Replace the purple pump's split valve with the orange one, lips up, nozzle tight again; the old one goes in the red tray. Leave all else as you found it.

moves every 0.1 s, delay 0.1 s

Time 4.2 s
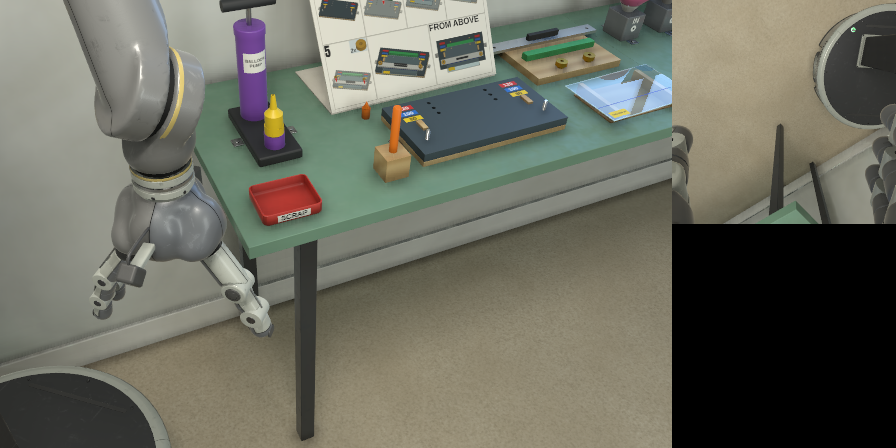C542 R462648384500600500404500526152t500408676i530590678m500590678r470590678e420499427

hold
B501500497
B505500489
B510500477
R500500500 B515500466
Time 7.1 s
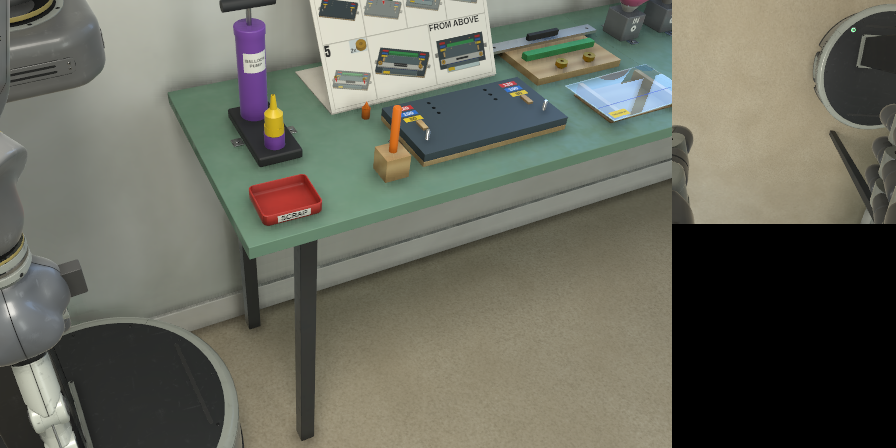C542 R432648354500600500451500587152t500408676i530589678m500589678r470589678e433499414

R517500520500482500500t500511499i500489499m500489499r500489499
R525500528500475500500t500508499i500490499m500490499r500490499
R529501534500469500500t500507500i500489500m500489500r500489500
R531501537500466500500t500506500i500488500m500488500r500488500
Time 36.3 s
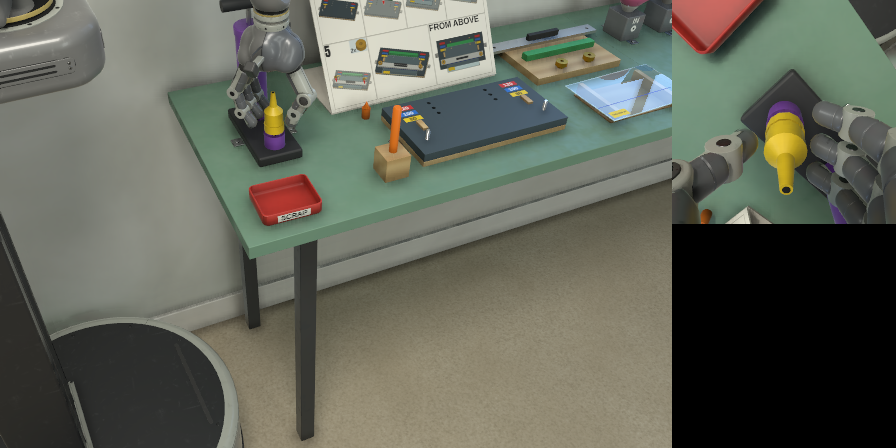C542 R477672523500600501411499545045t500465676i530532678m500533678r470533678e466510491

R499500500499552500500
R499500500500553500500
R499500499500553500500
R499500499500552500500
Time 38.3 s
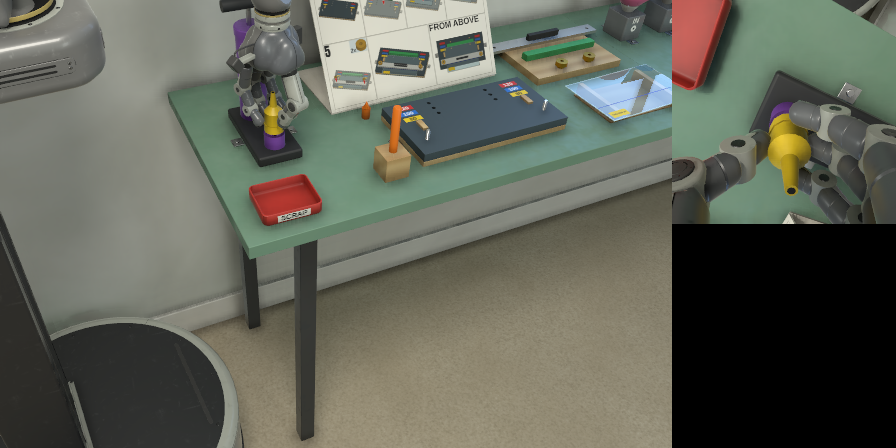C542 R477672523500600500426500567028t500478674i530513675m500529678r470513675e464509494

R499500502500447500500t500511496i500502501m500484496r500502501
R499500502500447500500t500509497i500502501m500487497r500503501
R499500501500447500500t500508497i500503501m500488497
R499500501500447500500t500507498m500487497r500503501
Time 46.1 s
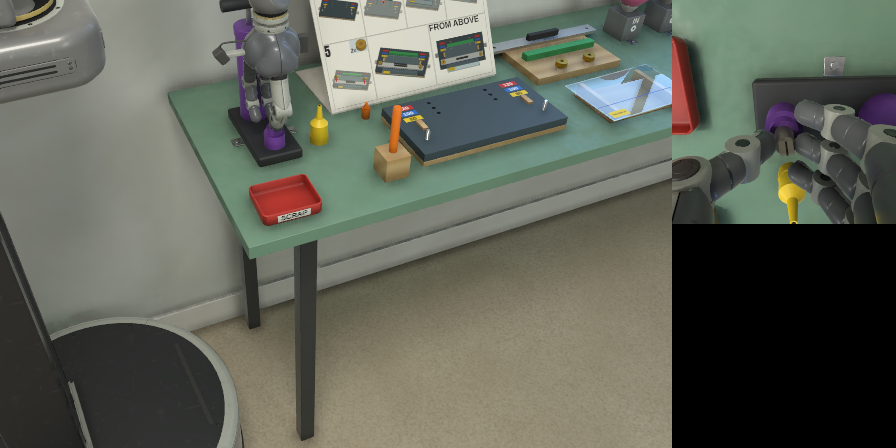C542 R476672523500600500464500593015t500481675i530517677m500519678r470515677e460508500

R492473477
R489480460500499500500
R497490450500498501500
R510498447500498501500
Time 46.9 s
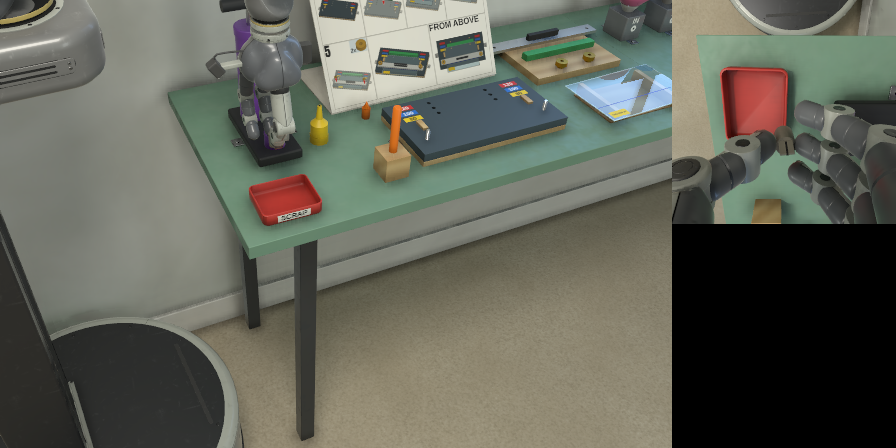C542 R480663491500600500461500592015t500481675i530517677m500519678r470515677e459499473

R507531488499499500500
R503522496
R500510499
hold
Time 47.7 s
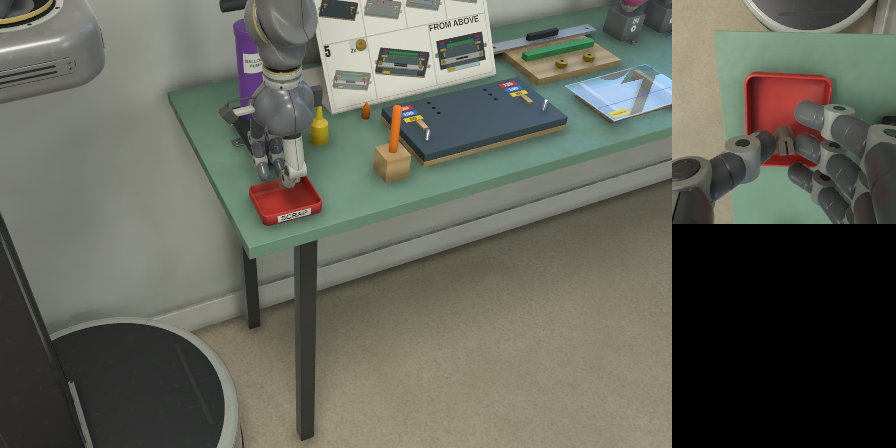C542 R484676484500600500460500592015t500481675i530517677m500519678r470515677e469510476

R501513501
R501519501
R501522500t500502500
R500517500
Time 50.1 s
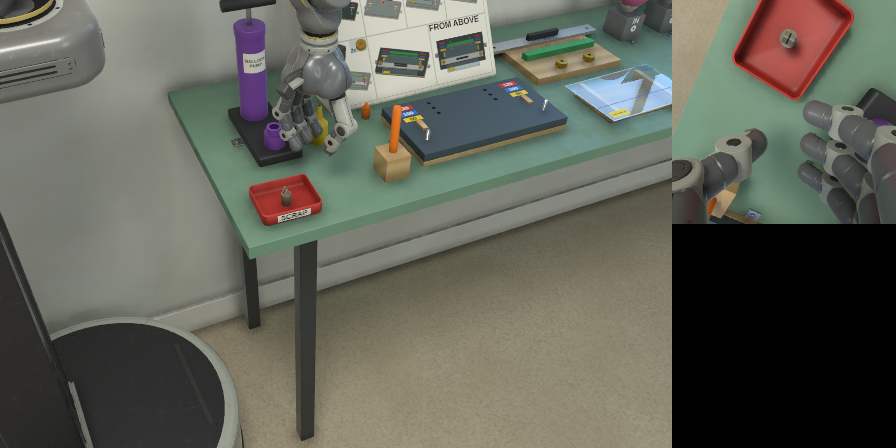C542 R499671504500600500416500555028t500473676i530524678m500525678r470525678e472513469

R524500538500469500500
R522500539501469500500
R521500541501469500500
R519500541500469499500
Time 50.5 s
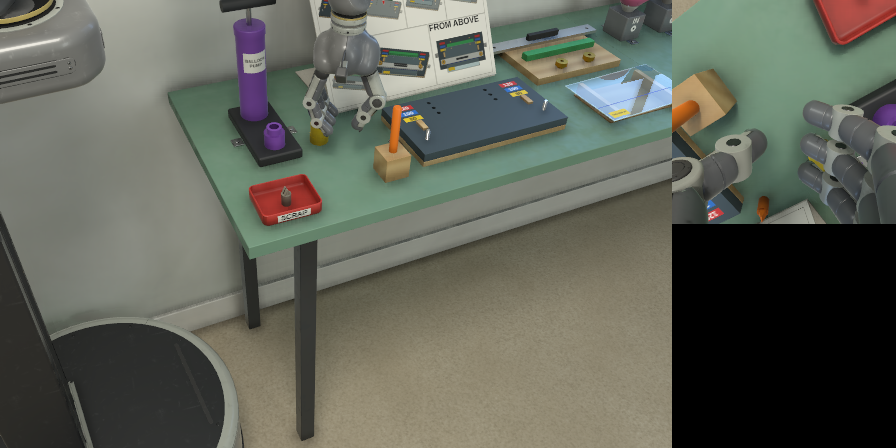C542 R510671521499600500401499510028t500473676i530524678m500525678r470525678e478522471

R516500542500469499500
R513500544501469499500
R511500544501469499500
R509503542500471500500
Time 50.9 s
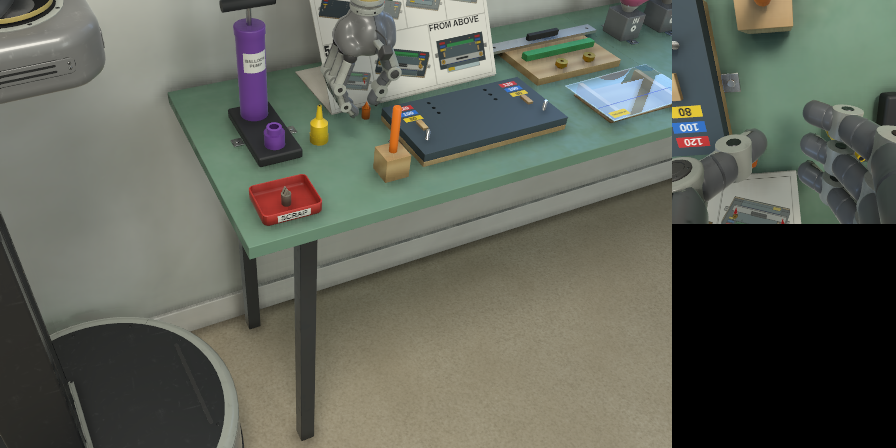C542 R518671540500600500407500463028t500473676i530524678m500525678r470525678e483532479

R508508540500473500500
R505513528501481499500
R502517513501491499500
R501513503
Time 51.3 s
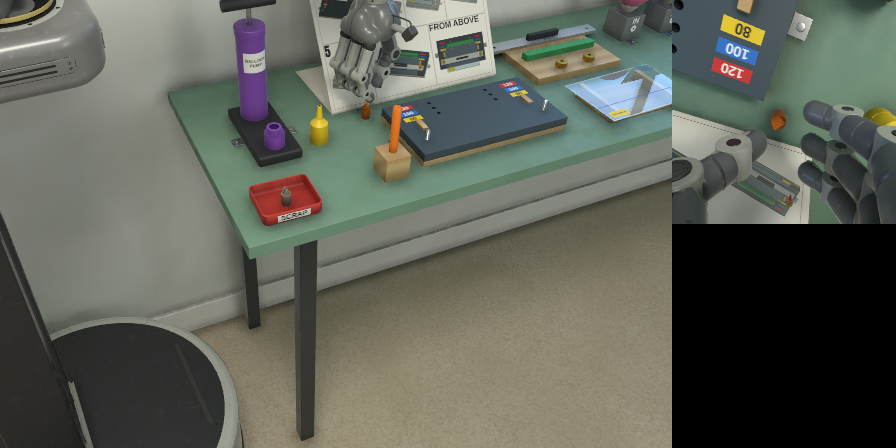C542 R521673555499600500427499432028t500473676i530524678m500525678r470525678e485542489

hold
hold
R500500499
hold
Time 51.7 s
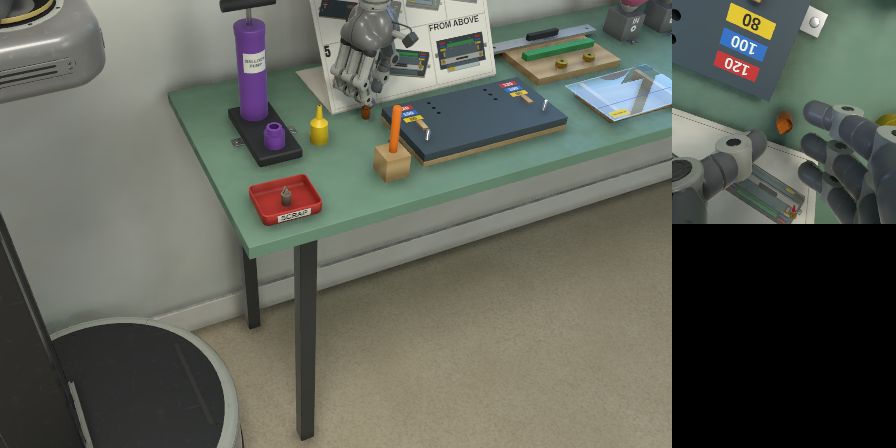C542 R521677557500600500430500429028t500473676i530524678m500525678r470525678e485545490

hold
R500511500
R500521501
R500525501
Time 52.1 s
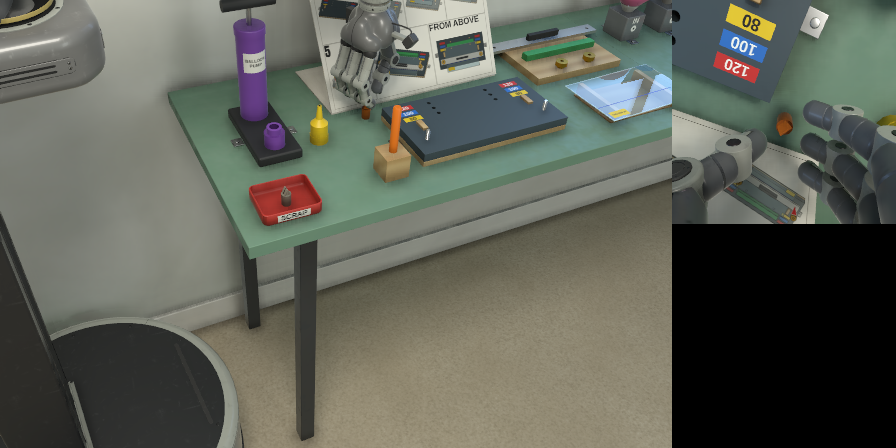C542 R522679557500600500430500429028t500473676i530524678m500525678r470525678e486546490

R500521500
R500511500
R499503500
hold
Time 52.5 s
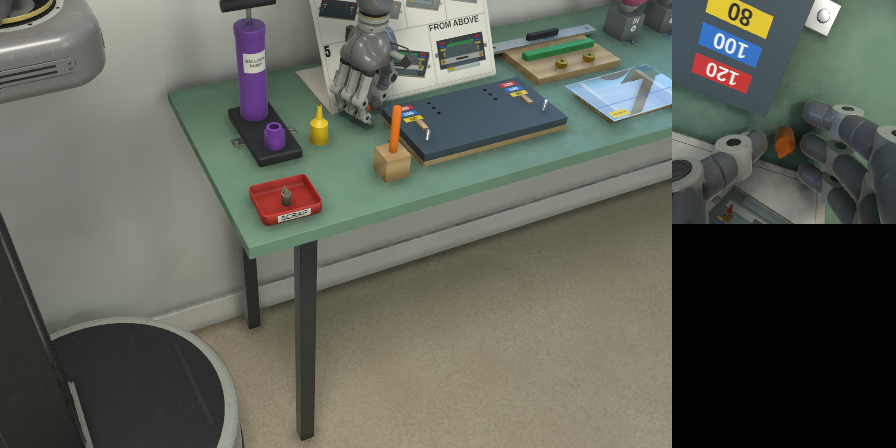C542 R522688557500600500430500429028t500473676i530524678m500525678r470525678e487553492

Rt500505500i500496500m500495500r500496500
Rt500506500i500495500m500494500r500495500
Ri500495500m500494500r500495500
Rt500505500i500495500m500495500r500495500
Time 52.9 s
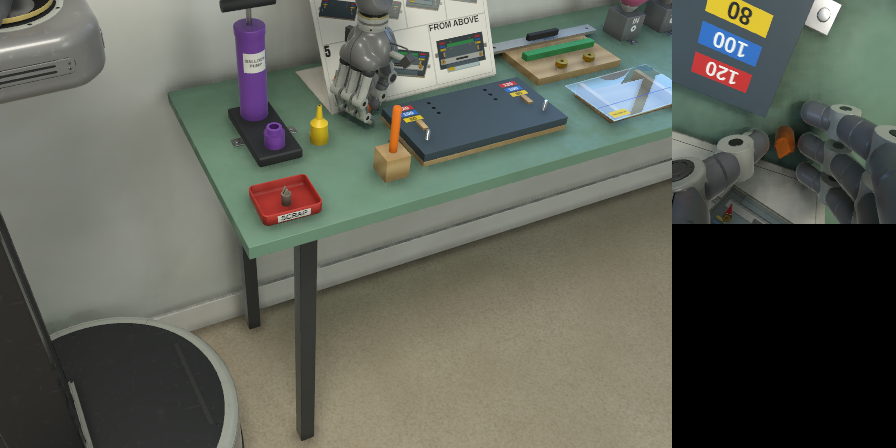C542 R521688557500600500430500429022t500476676i530522678m500521679r470522678e487553492

Rt500503499i500499499m500498499r500499499
Rt500506498i500497499m500497499r500498499
hold
Rm500496499r500498500
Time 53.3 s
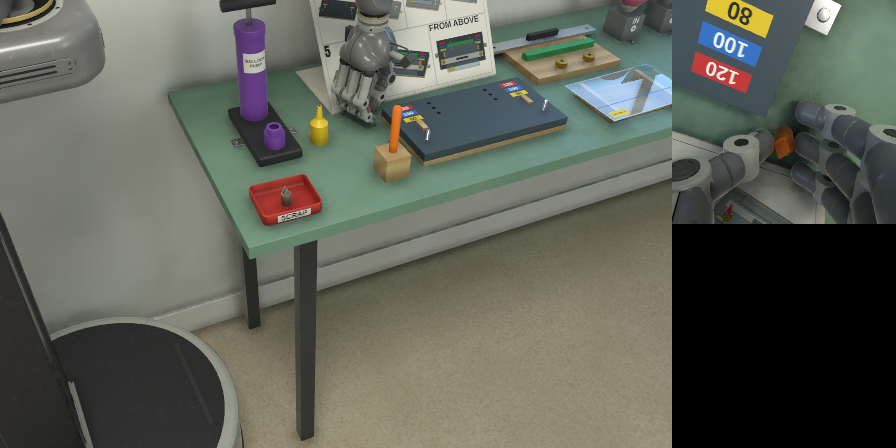C542 R521688557500600500430500429015t500480676i530518677m500519678r470518677e487552492

Rt500503499
Rm500495498
hold
R500499500
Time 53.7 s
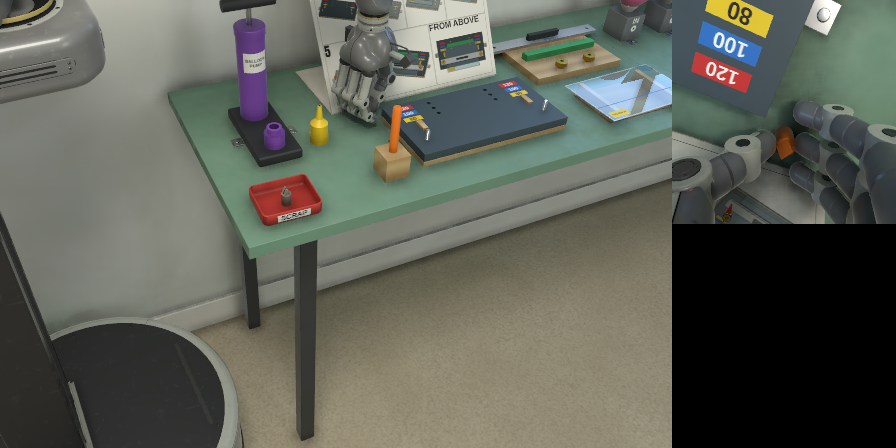C542 R521688557500600500430500429014t500481675i530516677m500519679r470517677e487552492

R500493500
R500485500
R499471499
R496460497500502500500
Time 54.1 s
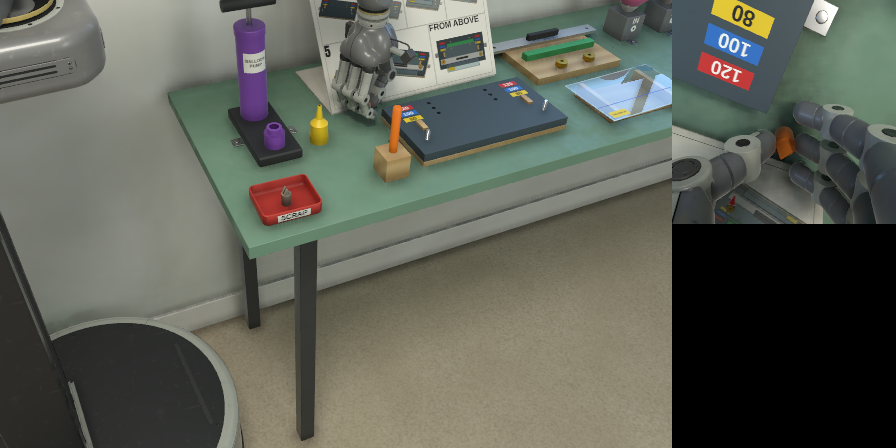C542 R522684557500600500430500429014t500481675i530516677m500519678r470517677e486550492

R489456491499507501500e492464485
R480460483499513501500
R471473477499518501500
R465487473498522502500
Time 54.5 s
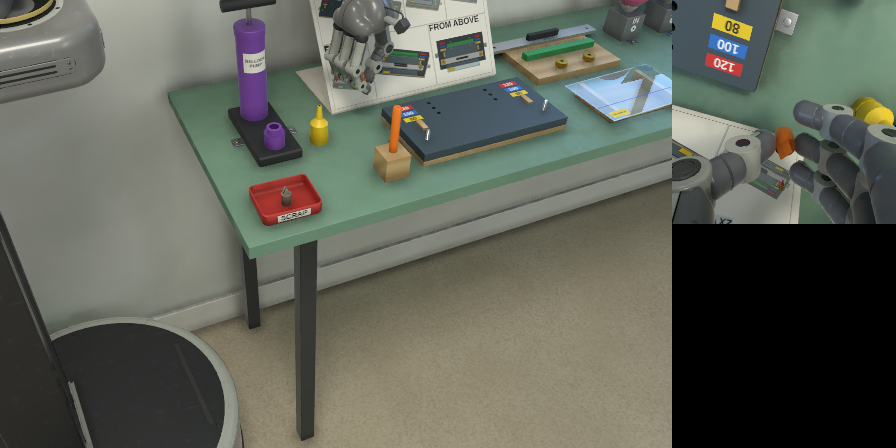C542 R517667553500600500422500437014t500481675i530516677m500519678r470517677e482534485

R462496471498524503500
R462499470499524503500
R462500469499524503500
R462500470499524502500
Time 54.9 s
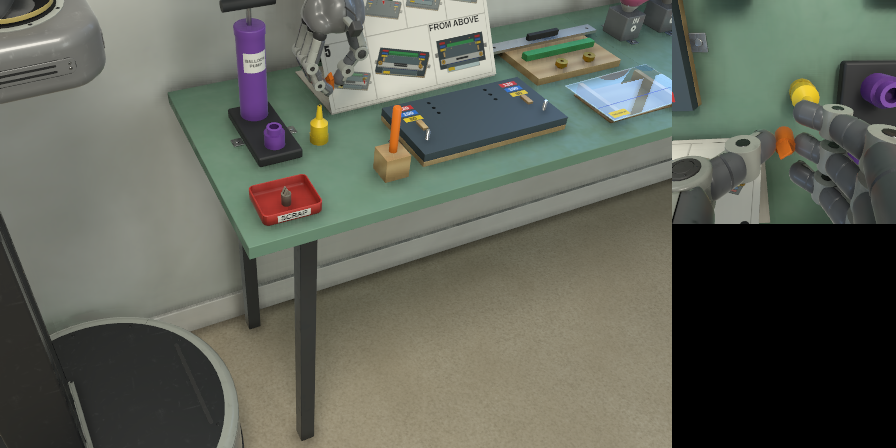C542 R500663541497600499405497468014t500481675i530516677m500519678r470517677e477521480

R462500471499523502500
R463501471499522503500
R470506476500519503500
R478512482500514502500
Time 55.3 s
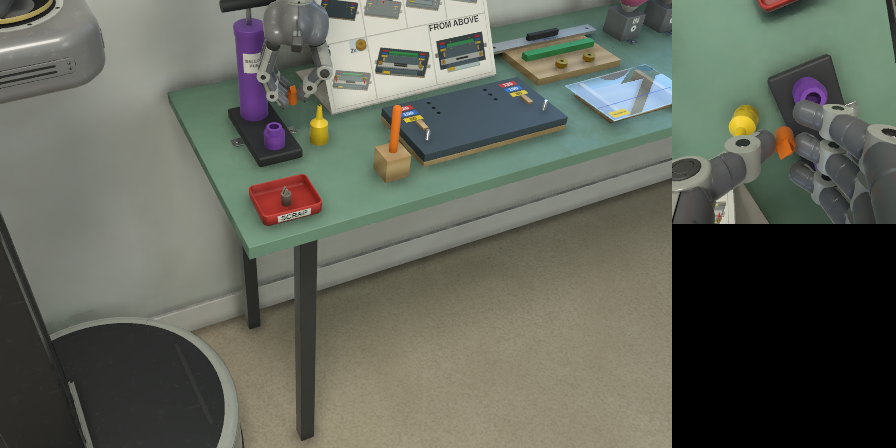C542 R483663528494600500400494503014t500481675i530516677m500519678r470517677e470511477

R488513491499507501500
R495510497499502501500
hold
hold
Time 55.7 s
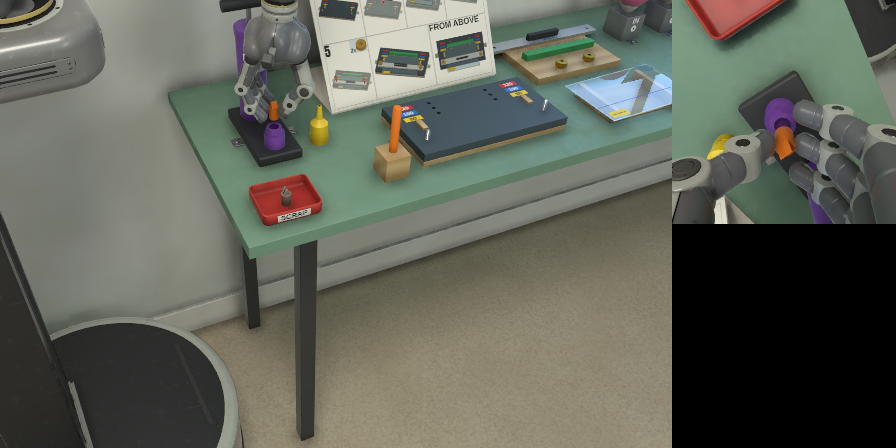C542 R477668523493600500402493516014t500481675i530516677m500519678r470517677e470512479

R501500500
hold
R500500500
hold
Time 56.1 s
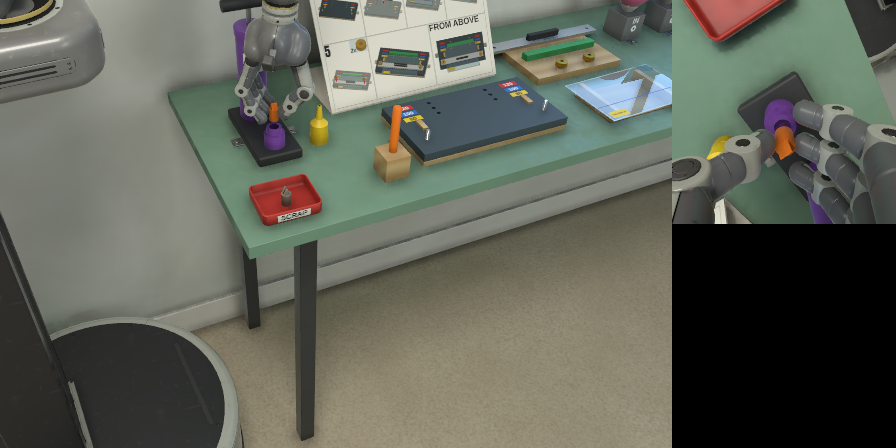C542 R477669523492600500402492516014t500481675i530516677m500519678r470517677e470512479

R500502500
R500506500
R500508500
R500507500e504505501
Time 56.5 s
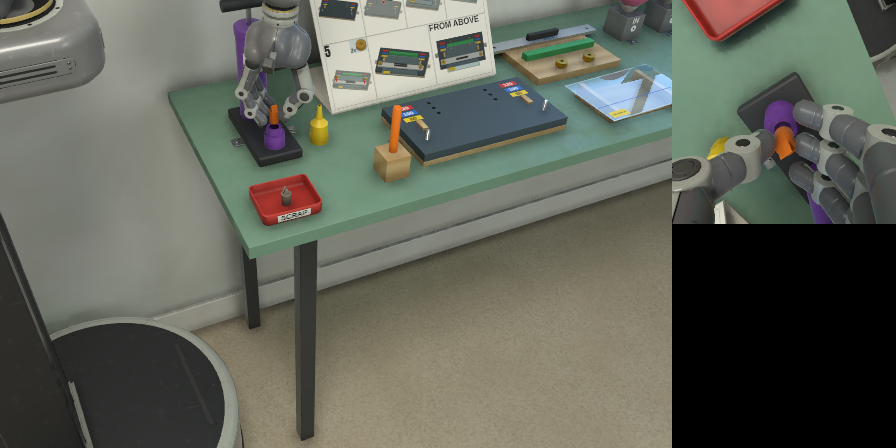C542 R477670523492600500402492516014t500481675i530516677m500519678r470517677e471513480

R500505500e503504500
R500504500e502503502
R500504500e502502503
R500504500e502503503
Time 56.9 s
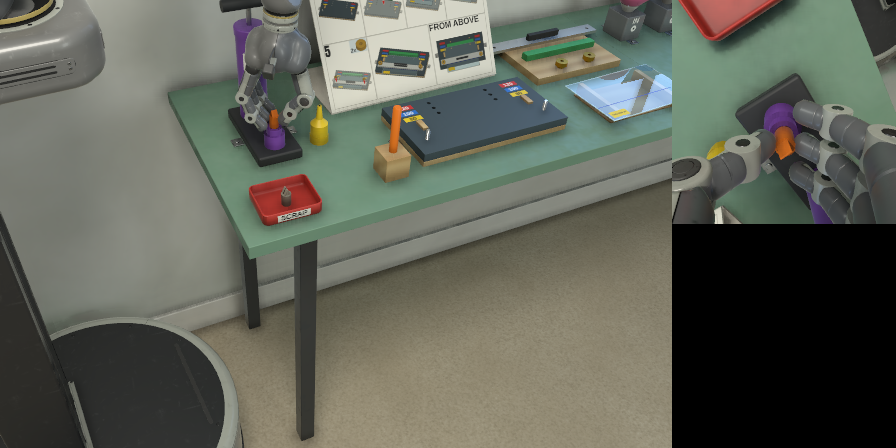C542 R477673523492600500402492516014t500481675i530516677m500519678r470517677e472515480

R500505500e502503502
R500505500
R500503500
hold
